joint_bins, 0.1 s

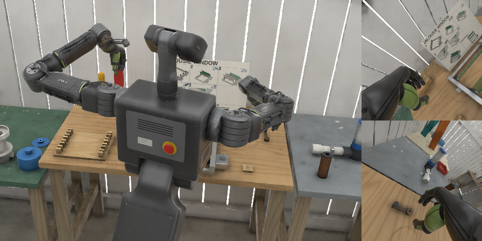R joints 79 21 -91 61 52 -101 123, 599 -239 80, 0 0 -100, 14 -99 0, 43, tips 15 18 125, 24 75 125, 6 76 125, -10 40 66, -21 39 60. L joints 84 87 -61 117 82 -79 30, 420 395 301, 0 0 -100, -100 0 0, 26, tips 15 -26 125, 21 -67 125, 4 -67 125, -13 -68 122, -28 -70 109. Torso joints 446. Base. Camera -1128 -482 1134, 80 30 -52, 37 -93 3

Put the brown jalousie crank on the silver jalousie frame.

127 127 125 124 129 131 129 113 128 128 128 128 128 128 128 128 128 128 128 128 128 128 128 128 128 128 128 128 128 128 69 128 128 128 128 128 128 128 128 128 128 128 128 128 128 128 128 128 128 128
